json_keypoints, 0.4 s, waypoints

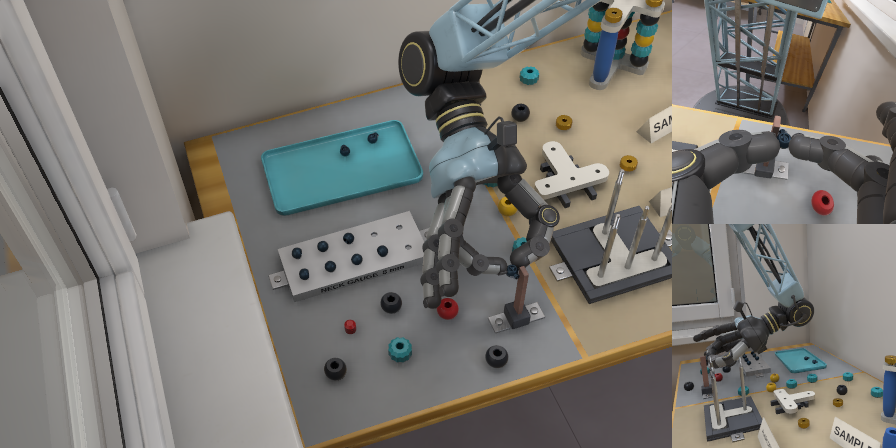R 499 206 875, -91 -7 -40, -14 98 16, 7, tips 0 -16 158, 30 95 176, 0 14 160, -30 95 176. Base. Camera -47 462 1715, 62 -6 -78, -19 -98 -8
{"arm": {"points": [608.6, 214.2, 923.1, 501.1, 192.8, 872.4, 497.2, 219.6, 876.8], "thumb": [0.0, -16.3, 158.0], "index": [30.3, 95.2, 176.2], "middle": [0.0, 14.5, 160.3], "ring": [-30.3, 95.0, 176.4]}, "base": [0.0, 0.0, 0.000]}

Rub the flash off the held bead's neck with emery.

{"arm": {"points": [607.7, 213.1, 886.9, 499.3, 195.7, 837.4, 496.5, 215.2, 840.6], "thumb": [0.0, -7.6, 152.8], "middle": [0.0, -1.1, 151.6]}, "base": [-0.1, 0.0, 0.000]}
